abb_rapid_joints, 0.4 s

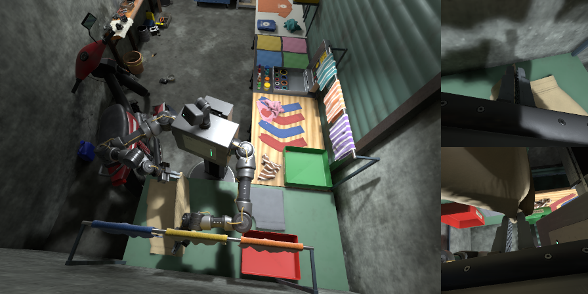R joints 86 35 -62 134 -65 28 84, 323 -55 1103, -34 62 -71, -88 -48 0, 10. L joints 80 24 -92 99 -49 -58 -45, 683 102 957, 82 -11 -56, -13 -99 0, 4. Torso joints 734. Base. Camera 635 336 2278, -45 -18 -88, -41 91 2
T_ROB_R: MoveAbsJ [86.0,35.4,-61.7,133.8,-65.0,27.6,83.7], vmax, fine, tool0;
T_ROB_R: g_MoveTo 10.2;
T_ROB_L: MoveAbsJ [80.4,24.1,-91.9,99.1,-49.1,-57.7,-45.4], vmax, fine, tool0;
T_ROB_L: g_MoveTo 4.3;
Set_torso [734.1];
Set_base [0.0,0.0,0.0];

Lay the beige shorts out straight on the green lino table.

T_ROB_R: MoveAbsJ [80.5,41.7,-64.4,133.8,-66.7,26.2,73.5], vmax, fine, tool0;
T_ROB_R: g_MoveTo 5.6;
T_ROB_L: MoveAbsJ [79.8,21.0,-93.1,93.7,-45.5,-54.1,-49.3], vmax, fine, tool0;
T_ROB_L: g_MoveTo 1.6;
